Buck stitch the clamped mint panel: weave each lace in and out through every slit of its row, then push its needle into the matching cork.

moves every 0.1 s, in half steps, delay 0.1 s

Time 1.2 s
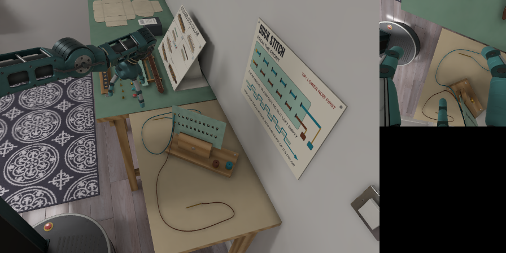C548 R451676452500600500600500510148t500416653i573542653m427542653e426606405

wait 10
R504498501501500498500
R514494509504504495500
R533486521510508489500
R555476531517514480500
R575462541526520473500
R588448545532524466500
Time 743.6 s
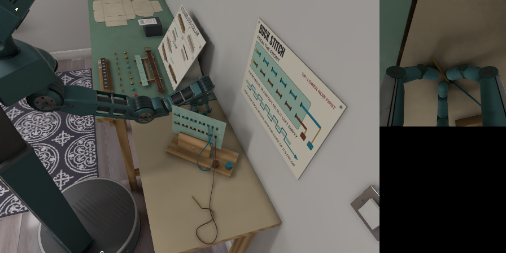C548 R521723470500600500522500403017t500483636i514508636m486508637e464684436

hold
Rt500501500
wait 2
Rt500505501i496498501m504498501
hold
R500504500t500504500i496498500m504498500
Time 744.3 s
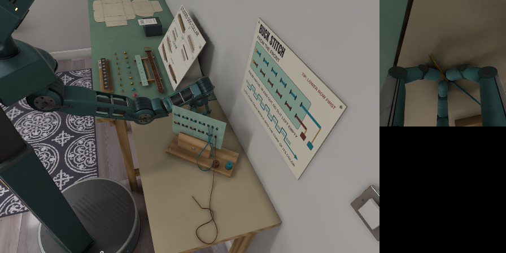C548 R520723470500600500522500403012t500487636i513507636m488507636e463685435

Rt500505500i496497500m504497500
Ri496497500m504498500
Rt500504500i496498500m504498500
Rt500505500i500500499m505497500
Rt500503498i496498497m504498497
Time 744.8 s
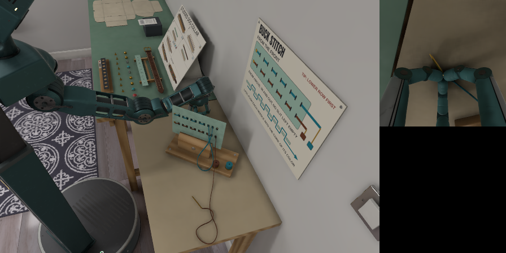C548 R520723469500600500522500403003t500492637i509505637m492505637e463685435

Rt500503496i494496495m505497495
Rt500505496i492495495m507496495
R500496500i491495495m507496495
R500482500t500506496m508495494
R506472501498500496500i490494493
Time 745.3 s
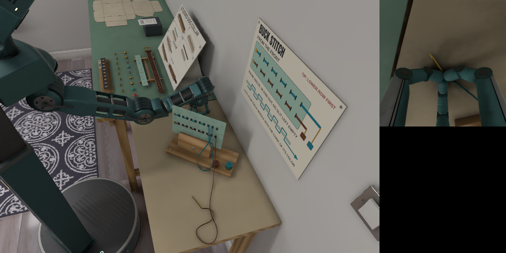C548 R520722469500600500522500403002t500492637i510506637m493504637e463685435

R512474497497496488500t500507495i489494493m509495493
R521480494492492477500
R533486489487488468500t500508494i488493492m510494492
R542488482480482462500i487493491m511494491
R547486475473476455500t500509493i487492490m511493490
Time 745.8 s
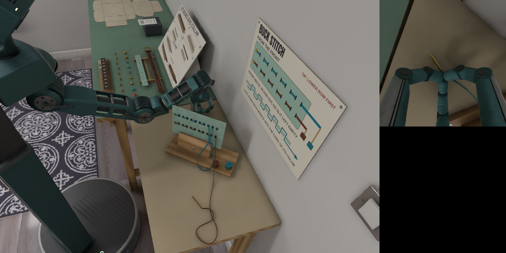C548 R527717467519598494528488405001t500493637i510506637m493504637e463685436

R547484471467472454500
R544484466460470458500t500510492i485492489m513493489
R538484464456470461500
R532482465453470467500t500510491i484491487m514492487
R526480467449468472500
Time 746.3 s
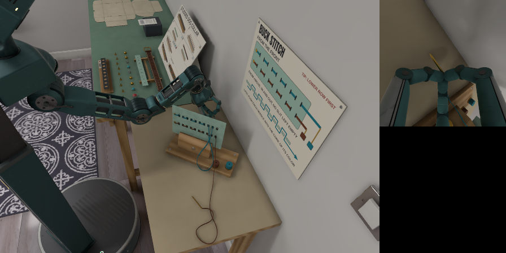C548 R539712458558577474539445426001t500493637i510506637m493504637e459690440

R521478470446468476500t500511490i483490486m515491486
R517480472446468482500
R513480473445468488500t500512490i482489485m516491485
R508482477442468494500
R504482480442468500500
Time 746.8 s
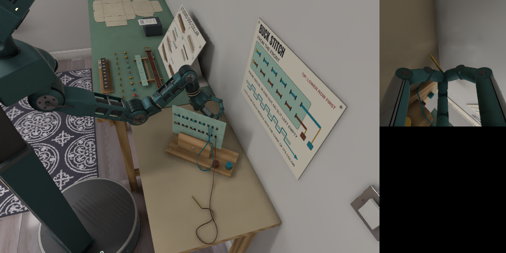C548 R545706450579550464543413474001t500493637i510506637m493504637e455694443

R502484482441470504500
R500488484441472508500
R496492485442474512500
R493492487444474518500
R491494487443476522500
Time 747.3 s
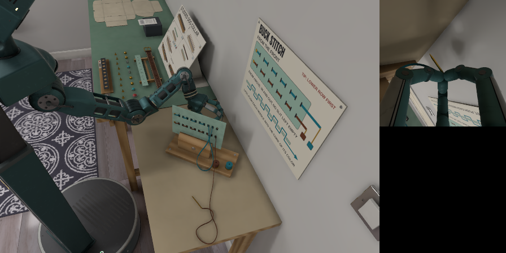C548 R545702445586536465548419534001t500493637i510506637m493504637e452697445

R489496487443478524500
R488498485445478528500
R488500485446480531500
R486500484446484534500
R486500482448486537500
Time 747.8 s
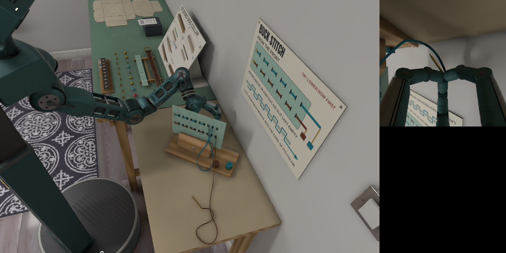C548 R542701441584540464552461576001t500493637i510506637m493504637e450698447

R484498480450486539500
R484496478451488543500
R484494478453490545500
R486492476455492545500
R487490474457494548500
